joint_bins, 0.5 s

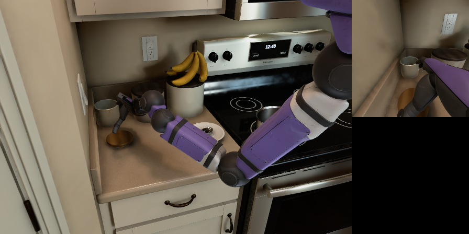R joints 46 24 96 28 -59 35, 422 -529 101, 63 -22 -74, -20 -97 12, 93, tips 15 -36 106, 21 129 100, 4 129 105, -13 130 101, -33 120 83. Torso joints 392. Base. Camera 448 371 606, -25 -83 -50, -96 29 0

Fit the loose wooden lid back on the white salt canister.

130 124 122 119 136 137 255 128 140 138 128 122 133 128 122 134 128 118 136 130 124 133 128 128 128 128
